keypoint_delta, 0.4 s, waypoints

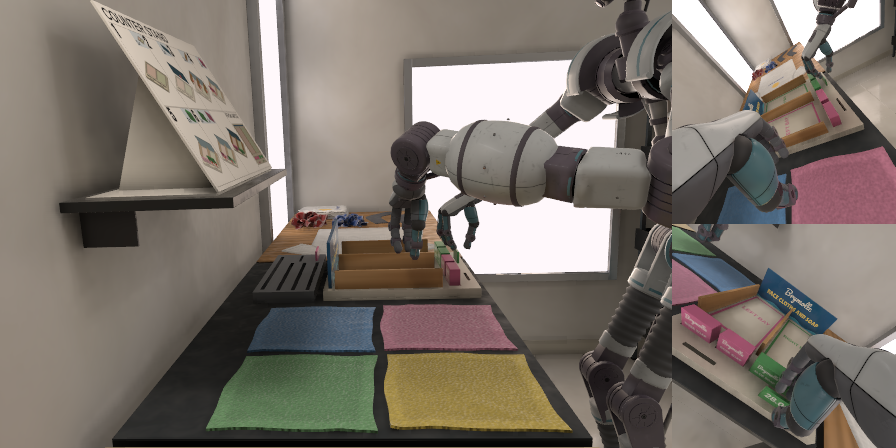R 341 354 1533, -1 100 0, -100 -1 0, 20, tips 20 27 153, 30 68 155, 6 66 154. L 153 270 1153, -1 100 0, 19 0 -98, 47, tips 21 -24 153, 30 -91 155, 5 -92 155. Base. Camera 434, -1 18 98, 100 4 0

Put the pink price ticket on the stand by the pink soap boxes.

R499476500505500499496500499t500501501i500500500m500500500 L500500500501500496499500505t500500500i500500500m500500500 B500500500
